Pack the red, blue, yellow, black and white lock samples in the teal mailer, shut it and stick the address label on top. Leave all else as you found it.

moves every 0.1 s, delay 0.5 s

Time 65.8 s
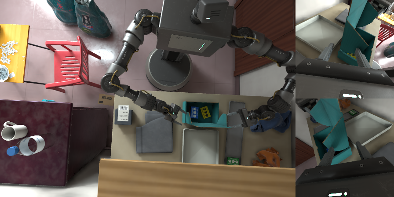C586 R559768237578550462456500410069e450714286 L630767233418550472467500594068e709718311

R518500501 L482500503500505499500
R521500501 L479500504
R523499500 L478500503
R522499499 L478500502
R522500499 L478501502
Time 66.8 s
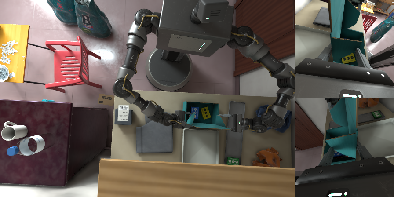C586 R574767236586550495495500400069e466713279 L615767233414550505506500600069e698720291

hold
hold
L500500500500500500496
L500500500500500500509
L500500500500500500490
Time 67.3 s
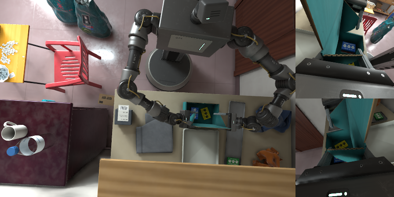C586 R581768237586550494494500400076e471714278 L608768235414550505506500600077e697722290

hold
hold
hold
hold
L501500501
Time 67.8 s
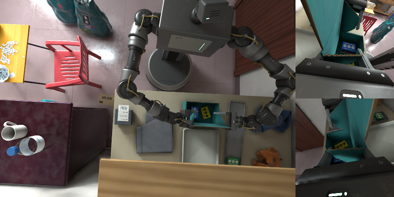C586 R581768238586550495494500400076e471714278 L608767236414550505505500600076e697722291

hold
hold
L501500500500501500500
hold
L500500500
hold
R499500500500500500493 L500500501500501500504
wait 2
R500500499500500500504
